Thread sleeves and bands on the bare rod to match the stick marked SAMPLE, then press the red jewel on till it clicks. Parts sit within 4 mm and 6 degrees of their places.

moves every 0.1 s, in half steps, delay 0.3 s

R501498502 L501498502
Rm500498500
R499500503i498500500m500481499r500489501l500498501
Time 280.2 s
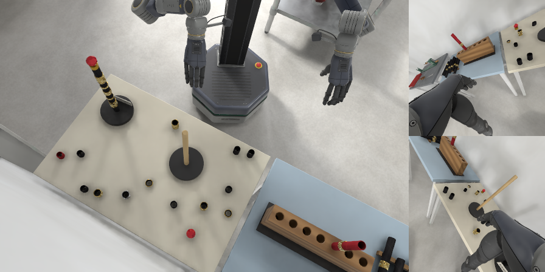C569 R502749411500600500500500400096t515488623i521606624m504606625r487607622l472604602e449740477 L615740392500600500500500600096t515512623i521394624m504394625r487393622l472396602e658737463

R499500503i496500500m500456485r500458494l502476507 L499500503
Ri495500500m502445462r502437467l506446496
Rm502459456r503450448l507439468
Ri498500500m502483469l505462455
Rl501489465
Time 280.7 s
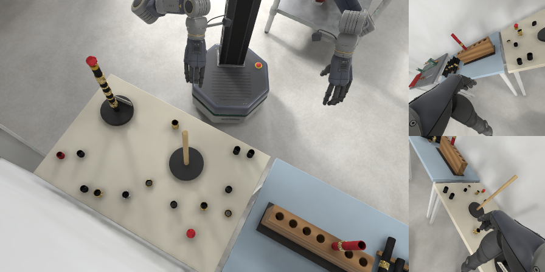C569 R502749411500600500500500400080t515488623i517606624m504561609r488562613l474576609e449740477 L615740392500600500500500600096t515512623i521394624m504394625r487393622l472396602e658737463

Rm500499494l500500486
Rm500500496r500500495l501500495
Rl501501496 Lm500502500
Rr500501497l500501497 Li498500500m500519499r500511501l500502501
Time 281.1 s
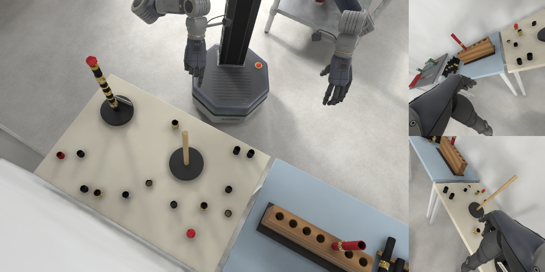C569 R502749411500600500500500400072t515488623i515605624m506544577r490540571l478538563e449740477 L615740392500600500500500600096t515512623i521394624m504394625r487393622l472396602e658737463

Li496500500m500544485r500542494l502524507
Li495500500m501555462r502563467l506554496
Lm502541456r503550448l507561468
Li498500500m502517469r502523457l505538455
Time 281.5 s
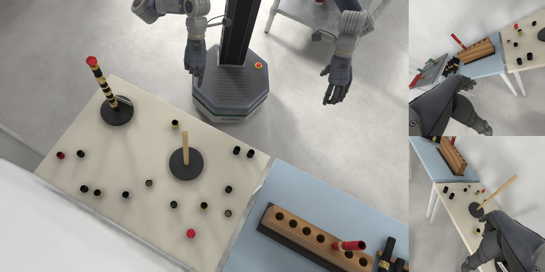C569 R502749411500600500500500400072t515488623i515605624m506544575r490540566l479539560e449740477 L615740393500600500500500600092t515512623i519394624m504417622r487410622l472403606e658737463

Lm501504488l501511465
Lm500501494l500500486
Lm500500496r500500498l501500497
Lr500500498l501500498 B503501497
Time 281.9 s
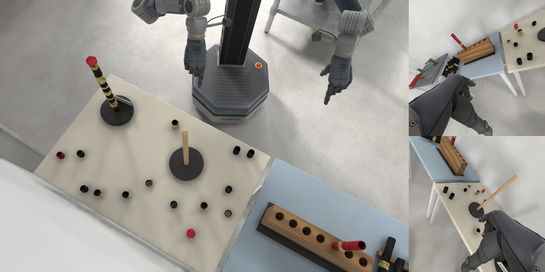C569 R502749411500600500500500400072t515488623i515605624m506544575r490540566l479539560e449740477 L615740393500600500500500600072t515512623i516395624m506456579r490461571l479462566e658737463

Lr500500498 B510502489
Lr500500498 B520504478
L500502496l500500499 B530505468
B538506459
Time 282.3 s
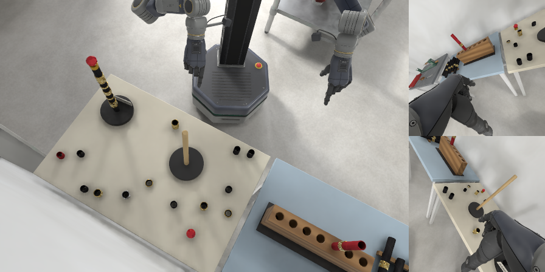C569 R502748411500600500499500400072t515488623i515605624m506544575r490540566l479539560e449740477 L614740392500600500501500600072t515512623i515394624m506456575r490461569l479462562e658737462

Lr500499499l500499499 B545507452
B550508447
Lr500499499 B554509443
B555509441
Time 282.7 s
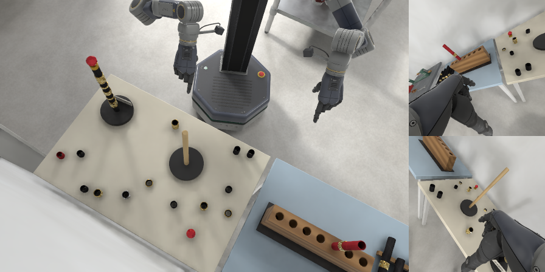C569 R490749402500600500486500401072t515488623i515605624m506544575r490540566l479539560e447740474 L599740368500600500514500599072t515512623i515394624m506456575r490461567l479462560e651737431

B555508441
B552507443
B548507448
B543507454
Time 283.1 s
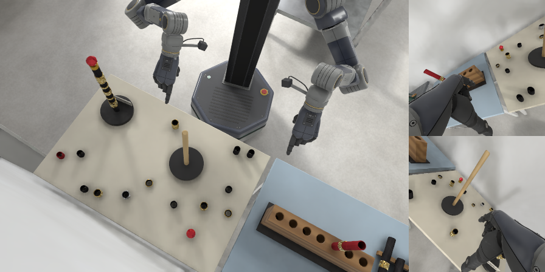C569 R473749391500600500469500405072t515488623i515605624m506544575r490540566l479539560e442740470 L574740338500600500531500595072t515512623i515394624m506456575r490460566l479461560e636737391

B536506462
B527505471
B517504481
B507502491
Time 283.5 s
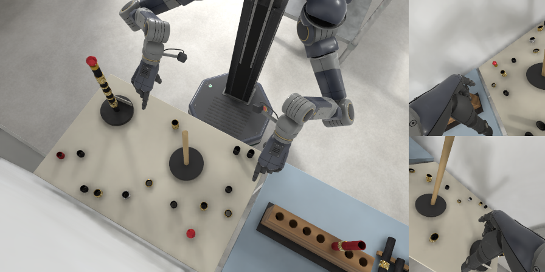C569 R456749385500600500455500411072t515488623i515605624m506544575r490540566l479539560e438740468 L549740318500600501545499589072t515512623i515394624m506456575r490460566l479461560e619737361

hold
hold
hold
hold
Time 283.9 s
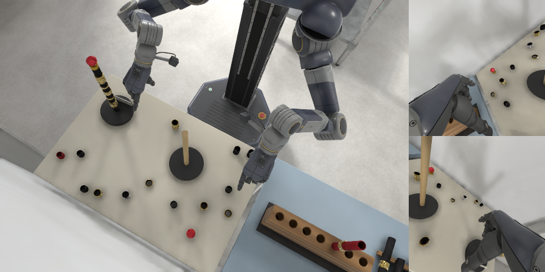C569 R453749384500600500452500412072t515488623i515606624m506544575r490540566l479539560e438740467 L542740313500600500548499588072t515512623i515394624m506456575r490460566l479461560e614737355

hold
hold
hold
hold
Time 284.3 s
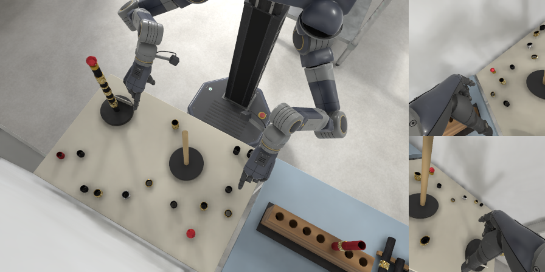C569 R453749385500600500452500412072t515488623i515605624m506544575r490540566l479539560e438740467 L543740314500600500548500588072t515512623i515394624m506456575r490460566l479461560e614737355

hold
R514500497498500496500t500502501i500498501 L495504494504496507500t500498501i500502501
R531502491496502493500t500510502i500490502 L487510486507492514500t500490502i500510502
R558504483491504487500t500512501i500488501 L480516481510490520500t500488501i500512501
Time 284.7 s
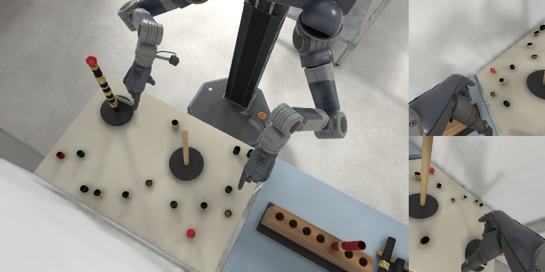C569 R453749385500600500452500412072t515488623i515606624m506544575r490540566l479539560e438740467 L543740314500600500548500588072t515512623i515394624m506456575r490460566l479461560e614737355

R582506478489506481500t500513501i500489500 L475520477511486523500t500487501i500511500
R594508474488506479500e524524457 L472520474511484528500
R598508472488506479500i500491499e525524456 L470522475510484529500i500509499
R600508473485506478500t500503498i500488500e532528456 L470524475510486529500t500497498i500512500
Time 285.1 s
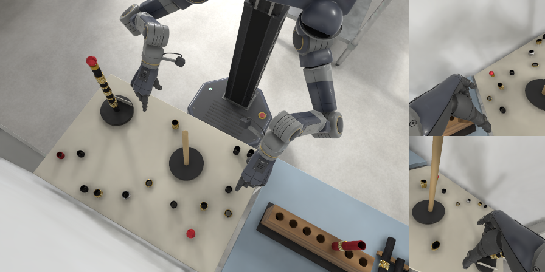C569 R462749381508600495450500413057t515497625i515593627m506544575r490540566l479539560e439743464 L538743310488599506542499591057t515503625i515407627m506456575r490460566l479461560e612740356

R600508473485506478500t500507499i500487500e537530457 L470524475510486529500t500493499i500506500
R600508473488506479500t500510499i500495500e539526457 L469524473507484528500t500490499i500505500
R600510471488506479500t500511500i500497500e542524459 L469524473505484529500t500499500m500500499
R600510471486506480500t500502500i500495500m500500499r500500499e543524461 L467526474505486529500t500496500i500509499m500500498r500500498l500500498
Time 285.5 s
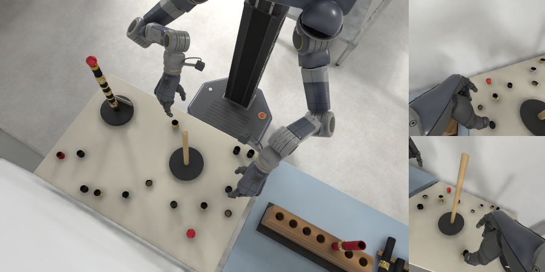C569 R488752373525595483445500416040t515507624i516579625m506544575r490540566l479539560e448750451 L530749304463592512530499595041t515493624i516419625m506456575r490460566l479461560e608748361

R599508474484506481500t500501500i500498500e544522463 L467524474505486529500t500501500i499500500m500500499r500500499l500500499
R599510474486506480500t500501500i500499500e545518465 L472520478504488522500t500495500i500503500
R598510472487506482500t500507499i500495499m500500499r500500499l500500499e547514464 L480514485503490516500t500497500i500497500m500500501r500500501l500500501
R596508473488504484500t500501500i499500500m500500501r500500501l501500500e547512464 L490506494i500502500
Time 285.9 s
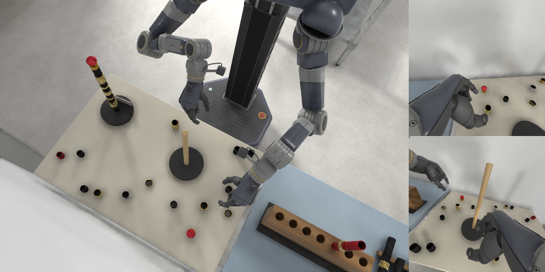C569 R511754366538588472441500419030t515514624i516574625m506544574r490540566l479539559e457755442 L521754297443581511519500598033t515488624i515425625m506456573r490460565l478461559e604753366

R589508477488504484500t500502500i500502500m500500501r500500501e542508468 L498500501499498503500i500498500
R565506484489504487500l500500501e531506476
R539502492492502493500i500502500e518502487
R516500497e508500494
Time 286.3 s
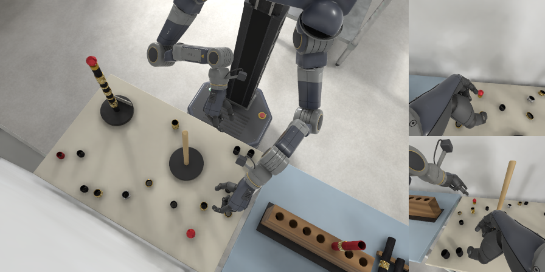C569 R532756360548580463438500421027t515517624i515574625m506544574r490540566l479539559e468758434 L518756295436577510515500599030t515485624i515424625m506456574r490460566l478461560e602754367

hold
hold
hold
hold
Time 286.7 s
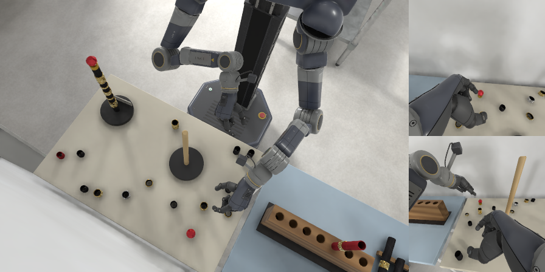C569 R538756358550577460437500422027t515518624i515576625m506544574r490540566l478539560e470758431 L518756295436577510515500599031t515485624i515422625m506456574r490460566l478461560e602755367

hold
R500498504
R498498505 L500496504
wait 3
R501502502 L499502503
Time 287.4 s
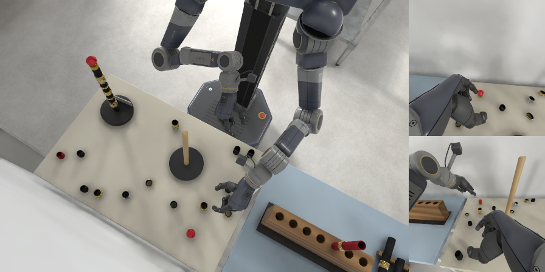C569 R538756358550577460438500422027t515518624i515576625m506544574r490540566l478539560e470758432 L518756295436577510515500599031t515485624i515422625m506456574r490460566l478461560e602755367

R501512502e500512500 L499512503e501510497
R499524503e499526498 L499526503e501526497
R499538503e500538500 L501536502e499538498
R498546501e501544506 L501546502e499542503
R499550503e500544509 L499548503e499544503
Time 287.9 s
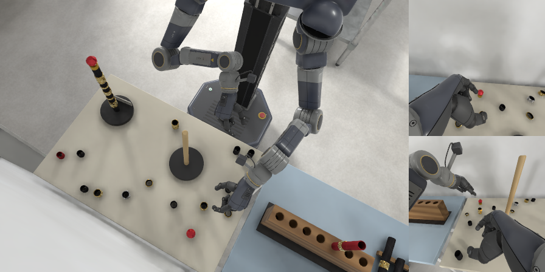C569 R538758358550577460438500422027t515518624i515576625m506544574r490540566l478539560e470761432 L518758295437577510515500599031t515485624i515422625m506456574r490460566l478461560e602757367

R499544503e499542503 L499542503e498540501
R501538502e499540498 L499536503e499538498
R501538502e500540500 L501538502e499540498
R499540503e500540500 L501538502e499540498
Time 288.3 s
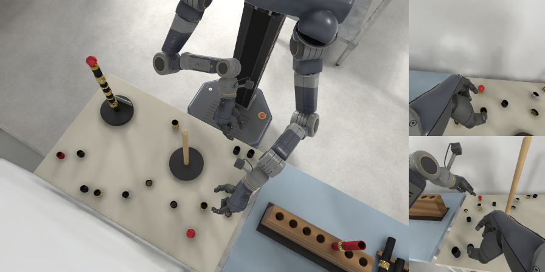C569 R537769358550577460438500422027t515518624i515576625m506544574r490540566l478539560e470771433 L518769295437577510515500599031t515485624i515422625m506456574r490460566l478461560e602767368

R499540503e500542500 L501540502e499540498
R502538504e500540500 L499538503e499540498
R502536504e499538498 L499536503e499538498
R499538503e499538498 L499536503e499538498
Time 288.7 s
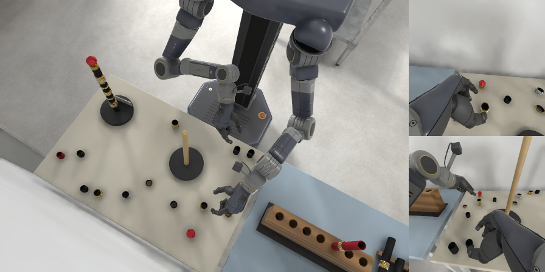C569 R537778358550577460438500422027t515518624i515576625m506544574r490540566l478539560e470780433 L518778295437577510515500599031t515485624i515422625m506456574r490460566l478461560e602776368

R499536503e500538496 L501534502e500538496
R499526503e499536489 L500526500e500534491
R501512502e500520491 L498512501e499520494
L499502503
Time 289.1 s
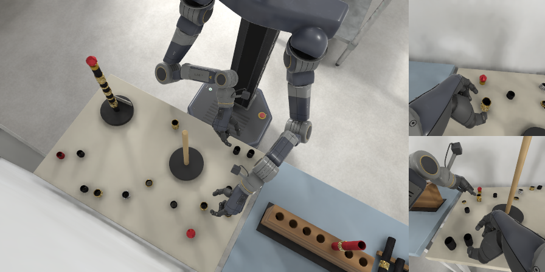C569 R537787358550577460438500422027t515518624i515576625m506544574r490540566l478539560e470789433 L518787295437577510515500599031t515485624i515422625m506456574r490460566l478461560e602785368

hold
hold
hold
R498502501
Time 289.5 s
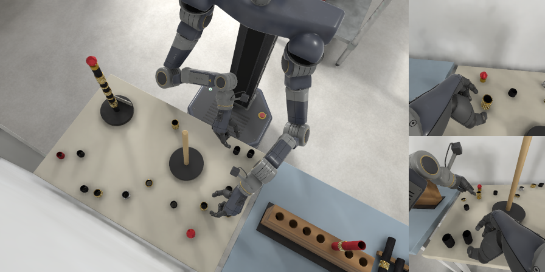C569 R538789358550577460438500422027t515518624i515576625m506544574r490540566l478539560e470792432 L518789295436577510515500599031t515485624i515422625m506456574r490460566l478461560e602788367

R502508495t500503500i500497500r500500499
R505516488t500507499i500493499m500500498r500500498l501500498
R511526481502500499500t500502500i500498500m500500499r499500500l501500500
R514532478t500505499i500495499m500500499r500500499l500500499
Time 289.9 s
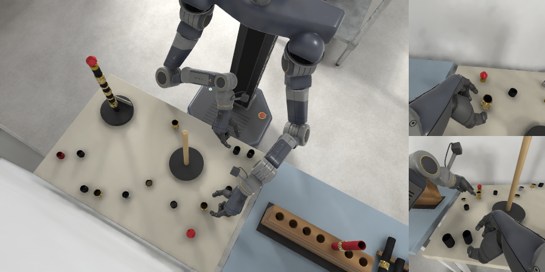C569 R538789358550577460438500422027t515518624i515576625m506544574r490540566l478539560e470792432 L518789295436577510515500599031t515485624i515422625m506456574r490460566l478461560e602788367

R513528480t500502501i500497501m500500501r500500501l500500501
R509520487
R504508494t499502501i499497501
Rt500504500i500495500
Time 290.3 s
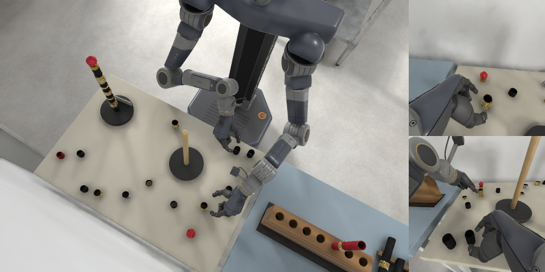C569 R540796353550577461438501422019t515524624i515571625m506544573r490540565l479539559e472792431 L518789295437577510515500599031t515485624i515422625m506456574r490460566l478461560e602788367

Rt500505500i500493500
Rt500505500i500493500
Rt500502499i500497499
R501498502t500506498i501494498m500500499r500500499l500500499
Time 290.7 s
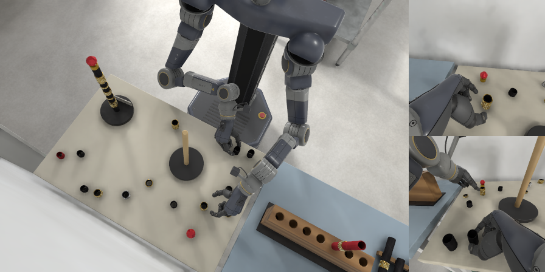C569 R541797352550577461438501422014t515526625i515567626m506543574r490540566l479539560e472792431 L518789295437577510515500599031t515485624i515422625m506456574r490460566l478461560e602788367

R501486502t501511497i502490497m500500497r500500497l501500497
R499470503t501512497i502489497e495488480
R489446505497500499500t501513497i502488496m500500497r500500497l501501497e488480475
R477424507496498497500m500500497r500500497l501500497e483476475
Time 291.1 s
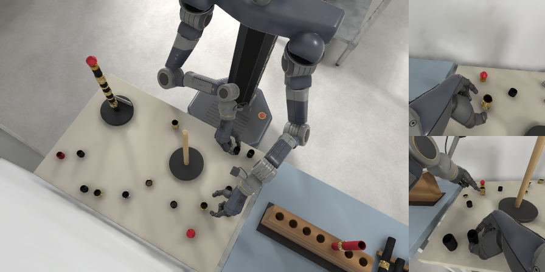C569 R541797352550577461438501422011t515527624i515564626m506544573r490540566l479539559e472792430 L518789295436577510515500599031t515485624i515422625m506456574r490460566l478461560e602788367

R457418512497496495500m500500497r500500497e472480489
R442422517497494495500i501489497m500500497r500500497l500500498e462486505
R431428523496494495500e460488518
R426432527496494495500t500509498i500493498m500500497r500501497l500501498e458488523
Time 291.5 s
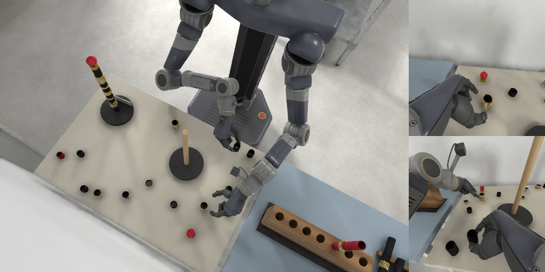C569 R538786352551576460438500422010t515528624i516563625m506544570r490540562l479539556e470788426 L518789295436577510515500599031t515485624i515422625m506456574r490460566l478461560e602788367

R428434531497494495500t500505499i500495499m500500497e458486523
R429434532498496496500m500500498r499501499l500501499
R428434531497496499500m500500501r499501500l500501500
R429434528t501507498i501493498m500500501
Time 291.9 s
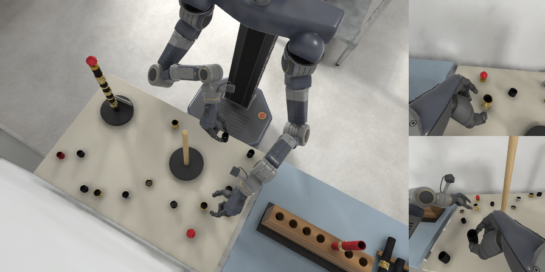C569 R524769357556573460441500419010t515529624i515564625m506544567r490540559l479540553e461785429 L518789295436577510515500599031t515485624i515422625m506456574r490460566l478461560e602788367

R431430523i501492498
R434424515t501509498i502491498m500501499e454446492
R436420502m500501498r500501499l500500499e455434484
R442418491503502501500r500501498l500501499e461428475
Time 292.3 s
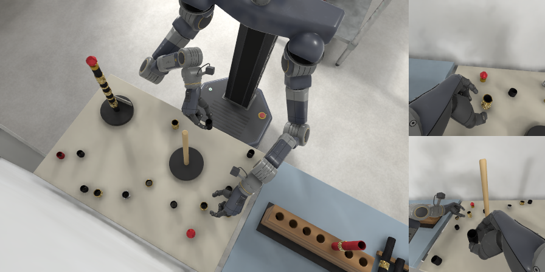C569 R506753364558571460444500417011t515528624i515564626m506544566r490541558l478541553e450778432 L518789295436577510515500599031t515485624i515422625m506456574r490460566l478461560e602788367

R450418480504504503500t500509498i501491497e458414478
R457416467502504504500t500507499i500492498r500501499e457404485
R463416456502506504500t500505499i500494499m500500501r500500501l501499501e473408477
R471420450503506505500i500495499m500500502
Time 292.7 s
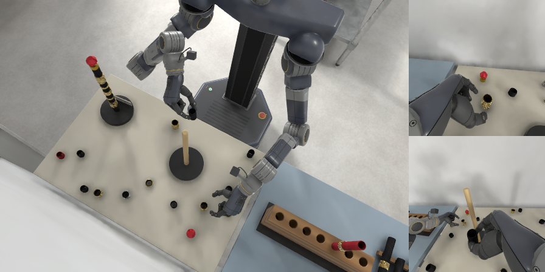C569 R492735363557572461443501418011t516529624i516564626m506545564r490542557l478542552e440761427 L518789295437577510515500599031t515485624i515422625m506456574r490460566l478461560e602788367

R478426446503506505500t500507498i501494498r500499502 L501498502
R483434446502506504500t500508498i501492498
R489452459502506504500t500509498i501491498r500501500
R495472476t501510497i502490497m500500499r500501498l500501499
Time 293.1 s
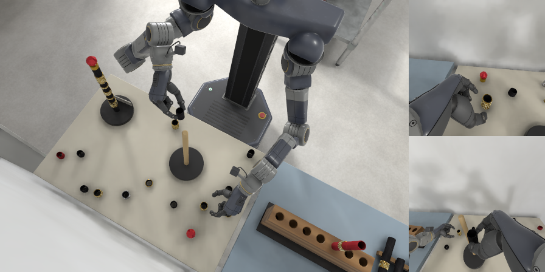C569 R484717353553575461440500420011t515528625i515564626m507545565r490542558l479541552e438741421 L518789295437577510515500599031t515485624i515422625m506456574r490460566l478461560e602788367

R497488490t501508498i502491497m500500498
Rt500505499i501494499m500500499r500500499
Ri500495499m500500501r500500501l500499501
Rr500499502
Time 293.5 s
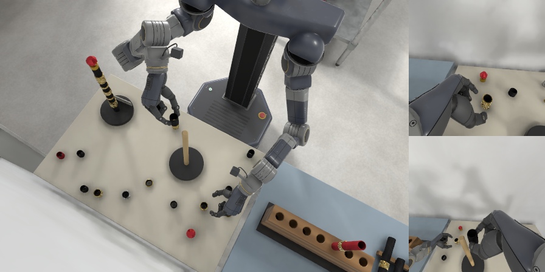C569 R482708345550577460438501422011t515529624i515564626m507545565r490543557l478541552e440733417 L518789295437577510515500599031t515485624i515422625m506456574r490460566l478461560e602788367

R503498501m500500502l501499502 L499500503
R511498495 L494506501t500495500i500504500m500500499r500500499l501500499
R521500488 L487514500t500497500i500502500m500501500r500499500l501500500
R527500482 L477526498t500496500i500504500m500500499r500500499
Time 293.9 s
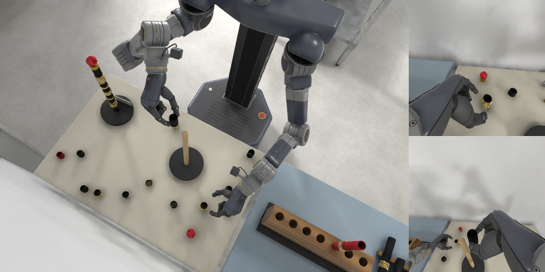C569 R481708344550577460438500422011t515528624i515564626m507545565r490542558l478541553e440733417 L518789295437577510515500599031t515485624i515422625m506456574r490460566l478461560e602788367

R531500481 L470532497m500500501r500500501
R527500482 L472528498t500496500i500504500
R519500489e507492492 L481518498t500496500i500504500
R511502495 L491508500t500496500i500504500
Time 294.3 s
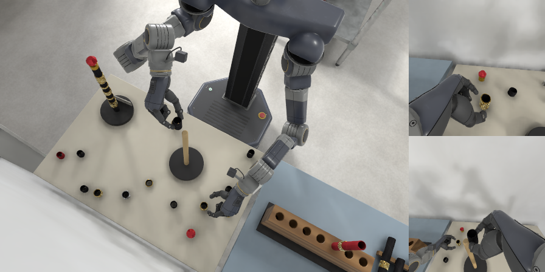C569 R486708341550577460438500422011t515528624i515564626m507544566r490542559l479540554e443732413 L514794295437577510515499599026t515482624i515425625m506457574r490460566l479461559e600789368

R506504499 Lt500496500i500504500
R503508501 Lt499496500i499504500
R501512502 Lt499496500i499504500
R499516503 Lt500496500i500504500
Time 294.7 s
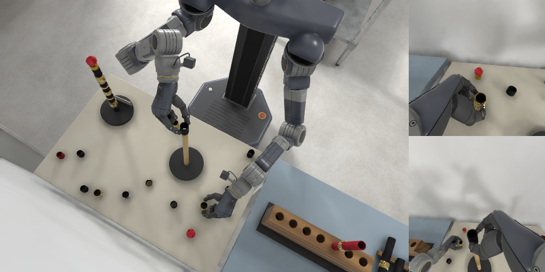C569 R490708338550577460437500422011t515528624i515564626m507544566r490542559l479540554e444731412 L511798294437577510515500599020t516478624i515429625m506457575r490460567l479461560e599789367

R500522504 L501496502t500498499i500503499r500500499
R501540502 L501484502t500494498i501507498m500500498r500500498l500500498
R501562502 L499466503t501489497i502510497m500500497r500500497
R501584502e492566524 L498440510500502500500m500500497r500500497l501500497
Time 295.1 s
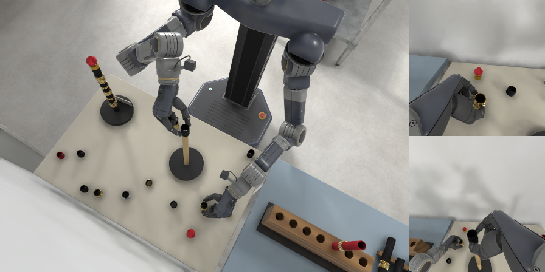C569 R490711338550577460438500422011t515528624i515564626m507544566r490542559l479540554e444733412 L511798294437577510515500599015t515474625i515432626m506457575r490460567l479461560e598789367

R501600502e493576532 L497416517500504500500t501489498i501510498m500500497r500500497
R502606504e497584539 L497404526500506500500m500500497r500500497l501500497
R502608504e506582539 L497402535500508500500m500500497r500500497
R501608502e510582544 L495402540500508500500m500500497r500500497l500500498
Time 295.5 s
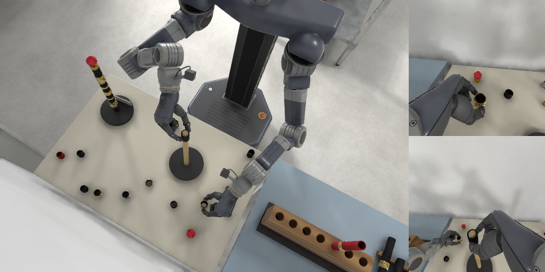C569 R490728338550577460437500422011t515528624i515564626m507544566r490542559l479540554e442748417 L510788295437577510516500599014t515474624i516434625m506457572r490460563l479461557e598785363

R501608502e514578547 L493404546500510500500m500500497r500500497l500500498
R501608502e517574549 L493404546500512500500
R501608502e523570551 L493404546500512500500m500500497r500499498l500499498
R501606502e528564553 L491406549500510500500
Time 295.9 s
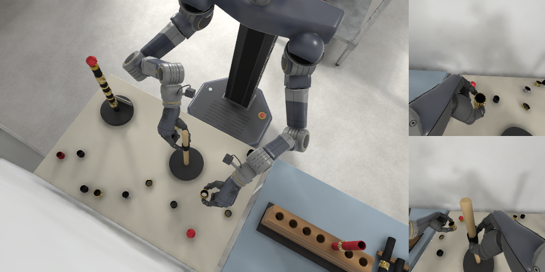C569 R490749338550576460438500422011t515528624i515564626m507544566r490542559l479540554e443762425 L510769302437577513520500598013t515473624i515433625m506456568r490460560l479461554e598779357

R502600504e531558549 L490406552500508500500
R502584504t501507498i501493498e529546541 L489406550m500499498r499499499l500499499
R501568502t501506499i501494499e525534532 L489408550500504500500
R501550502i501493498e518522523 L489408550
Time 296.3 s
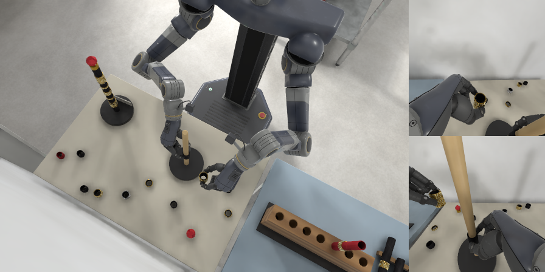C569 R490776338550576460438500422011t515528624i515564626m507544566r490542559l479540554e450782439 L507745314439577518529500596013t515473624i515433625m507456564r490460558l479460552e594764347

R501536502 L487408551r500498499l500499499
R501522502 L489412550500502500500e469424482
R501512502t500504499i501495499 L491420545e476428487
R501506502t500501500i500499500 L493440532501502502500e481446494
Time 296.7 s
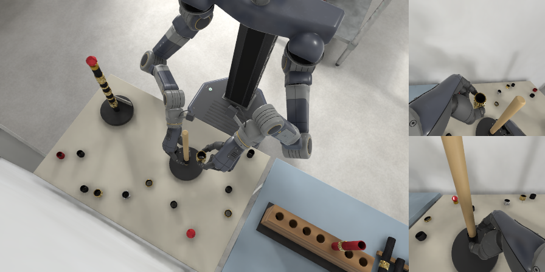C569 R490789338550577460438500422011t515529624i515564626m507545566r490542559l479540554e453787445 L505727323439577520531500595014t515473624i515433625m507455563r490459557l478459551e589753342

Rt500499500i500501500 L495462522e494466496
Rt500498500i500502500 L498482510e504480498
Rt500497500i500503500
Rt500496500i500505500 L503500501
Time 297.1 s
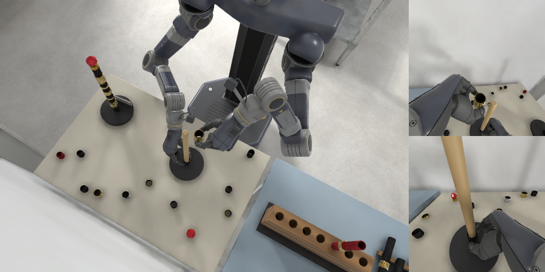C569 R490793338550577460438500422012t515528625i515565626m507545566r490542559l479540554e455788446 L503710332439577520532500595014t515473624i515433625m507455563r490457556l478458551e583737339

Rt500496500i500505500m500499503r500499503l500499502
Rm500498504r500498503l500498503
Rm500500506r500498503
Rm500500505r500499503l501499502
